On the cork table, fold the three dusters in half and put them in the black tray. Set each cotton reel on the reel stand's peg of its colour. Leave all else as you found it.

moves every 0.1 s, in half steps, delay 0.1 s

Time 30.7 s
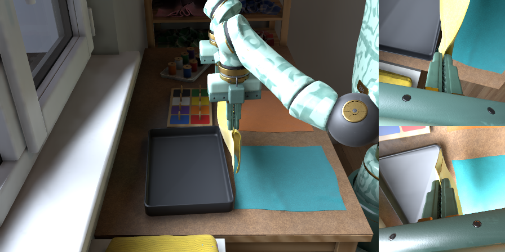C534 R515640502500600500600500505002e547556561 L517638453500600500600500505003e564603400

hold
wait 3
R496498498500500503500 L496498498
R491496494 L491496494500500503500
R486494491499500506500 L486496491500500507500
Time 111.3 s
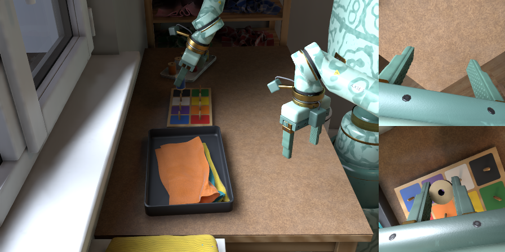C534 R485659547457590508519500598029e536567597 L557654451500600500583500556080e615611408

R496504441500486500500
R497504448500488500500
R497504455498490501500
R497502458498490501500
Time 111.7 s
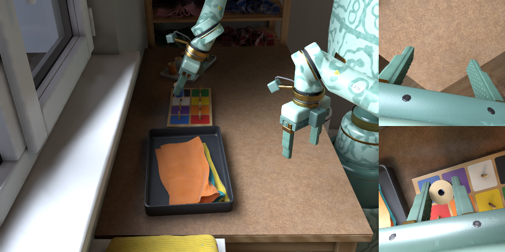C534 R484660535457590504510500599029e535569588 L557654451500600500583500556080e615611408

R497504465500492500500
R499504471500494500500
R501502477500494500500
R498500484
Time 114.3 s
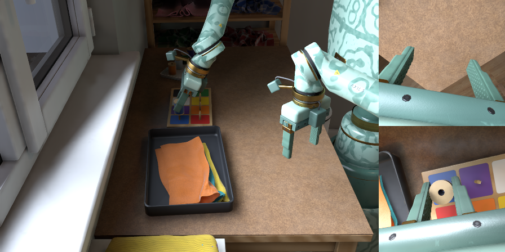C534 R484670528456590502503500600029e537578579 L557654451500600500583500556080e615611408

hold
R503502500
R503504500
R500508500
R500512500
R500514500
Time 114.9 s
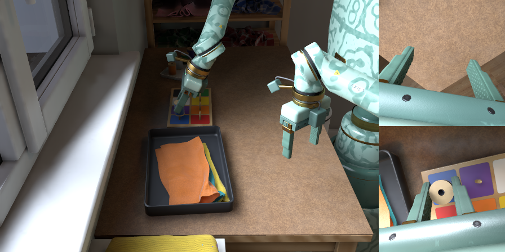C534 R484671528456590502503500600029e537579579 L557654451500600500583500556080e615611408

R503514500
R503514500
R501512502
R500510500
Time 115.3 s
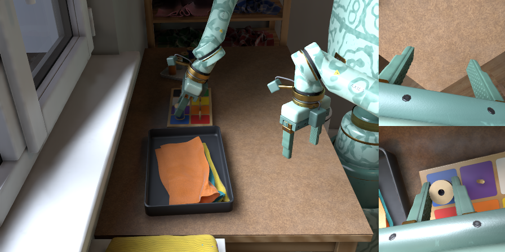C534 R484674528456590502503500600029e537581578 L557654451500600500583500556080e615611408

R502506499
hold
R501500502
hold
hold
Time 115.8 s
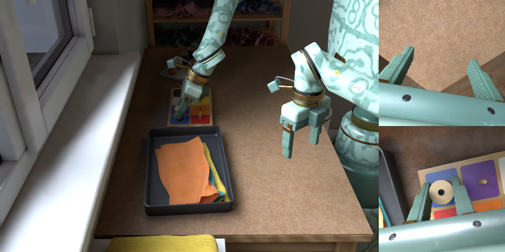C534 R484676528456590502503500600029e538582577 L557654451500600500583500556080e615611408

R500500500500500500512
hold
hold
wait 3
R503494500
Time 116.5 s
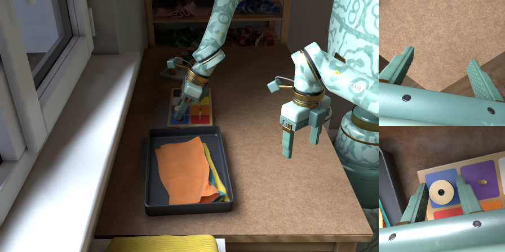C534 R484676528456590502503500600041e538583577 L557654451500600500583500556080e615611408

R507488500
R508484501
R510480500
R513472501
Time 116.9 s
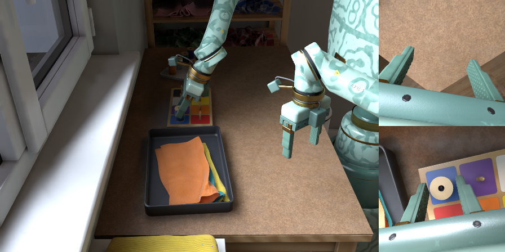C534 R486674528456590502503500600041e537581578 L557654451500600500583500556080e615611408

R517466503
R521458505
R523456511
R516466518499506498500
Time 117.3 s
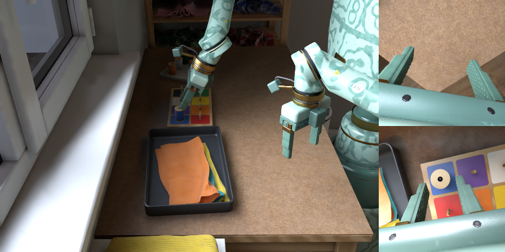C534 R489666528456590501503500600041e536575581 L557654451500600500583500556080e615611408

R506482528499510498504
R501492542500514500500
R497494557502516499500
R493496569500516500500
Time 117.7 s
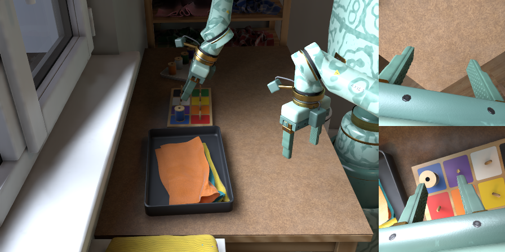C534 R490663536456590505511500599045e535570587 L557654451500600500583500556080e615611408

R492496577500516500500
R491496586500518500500
R490498589500518500500
R490498589500518500500
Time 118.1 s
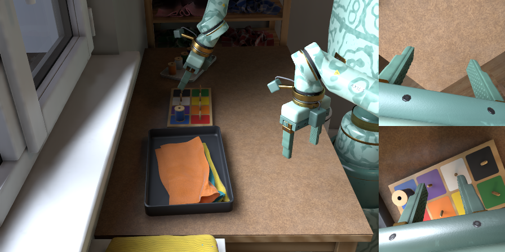C534 R488662552457590510523500597045e536568598 L557654451500600500583500556080e615611408

R492498587500516500500
R491498583500516500500
R492500580500518500500
R493500582502518499500
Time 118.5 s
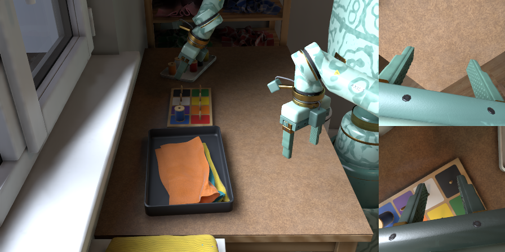C534 R486662570459590515535501594045e539567609 L557654451500600500583500556080e615611408

R492502585502518499500
R494504586500516500500
R494506586500516500500
R494506584500518500500
